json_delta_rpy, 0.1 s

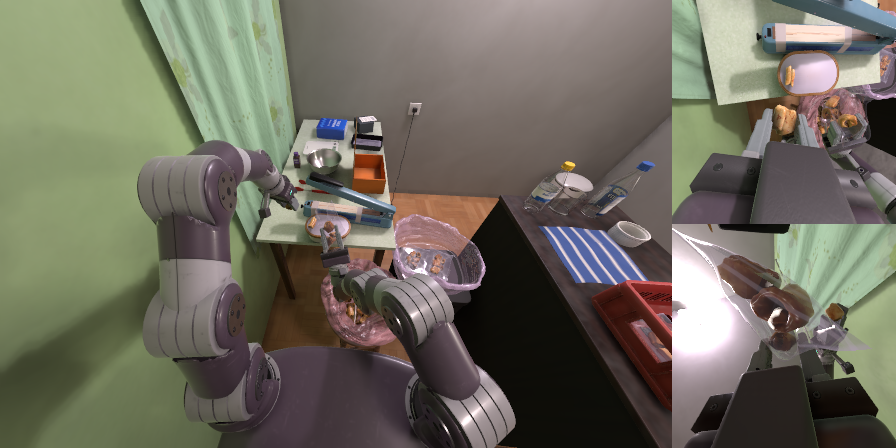R 516 73 911, 64 28 72, -21 96 -18, 39. L 554 209 983, 37 -14 -92, -30 -95 2, 33. Base. Head 5 48. Camera 21 8 1497, 67 6 -74, 9 -100 0

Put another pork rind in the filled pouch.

{"right": {"grip": 0.40}, "left": {"position": {"x": -1.6, "y": -8.1, "z": 7.2}, "rotation": {"roll": 2.7, "pitch": 0.1, "yaw": -6.7}, "grip": 0.34}}
